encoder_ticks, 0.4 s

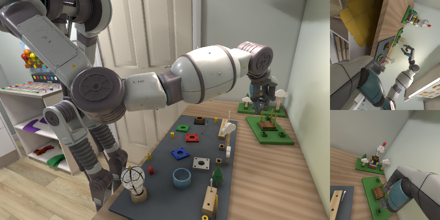R joints 56 19 -46 74 54 -58 -15, 822 5 126, 7 7 -100, 67 74 10, 8, tips 21 38 153, 23 79 155, 9 53 91. L joints -33 19 0 119 128 -44 40, 318 127 145, 30 -72 62, -69 29 66, 119, tips 21 14 152, 30 -130 154, 6 -130 154. Torso joints 563. Base. Camera 632 -689 415, -26 88 -40, 96 25 -7
2691,2262,1522,2885,2663,1387,1875,8,21,38,153,23,79,155,9,53,91,1677,2265,2047,3402,3500,1552,2500,119,21,14,152,30,-130,154,6,-130,154,563,0,0,2048

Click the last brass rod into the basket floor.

2633,2374,1563,2997,2708,1368,1866,8,21,38,153,23,78,155,9,54,93,1677,2264,2046,3402,3500,1553,2500,119,22,14,152,30,-130,154,6,-130,154,563,0,0,2048
